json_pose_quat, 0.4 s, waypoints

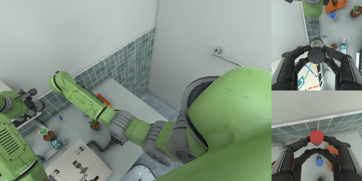R 696 14 211, 58 2 -81, 5 -100 0, 26, tips 18 -20 146, 18 22 146, -18 6 141, -18 -6 141. L 572 168 358, 54 -4 -84, -84 -2 -54, 29, tips 18 22 145, 18 -23 145, -18 -22 146, -18 23 146. Base. Camera 97 -42 814, 49 -35 -80, -58 -81 0
{"right": {"position": [0.696, 0.014, 0.211], "rotation": [0.005, -0.952, -0.024, -0.304], "gripper": 0.026, "thumb": [0.018, -0.020, 0.146], "index": [0.018, 0.022, 0.146], "middle": [-0.018, 0.006, 0.141], "ring": [-0.018, -0.006, 0.141]}, "left": {"position": [0.572, 0.168, 0.358], "rotation": [0.184, -0.682, 0.675, -0.213], "gripper": 0.029, "thumb": [0.018, 0.022, 0.145], "index": [0.018, -0.023, 0.145], "middle": [-0.018, -0.022, 0.146], "ring": [-0.018, 0.023, 0.146]}, "base": [0.000, 0.000, 0.000]}

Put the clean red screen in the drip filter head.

{"right": {"position": [0.694, 0.014, 0.213], "rotation": [0.005, -0.952, -0.024, -0.305], "gripper": 0.011, "thumb": [0.018, -0.001, 0.139], "index": [0.018, -0.007, 0.134], "middle": [-0.018, -0.004, 0.136], "ring": [-0.018, 0.004, 0.136]}, "left": {"position": [0.570, 0.168, 0.359], "rotation": [0.185, -0.682, 0.674, -0.214], "gripper": 0.014, "thumb": [0.018, -0.002, 0.134], "index": [0.022, 0.012, 0.129], "middle": [-0.014, 0.012, 0.129], "ring": [-0.014, -0.012, 0.129]}, "base": [-0.066, -0.014, 0.004]}
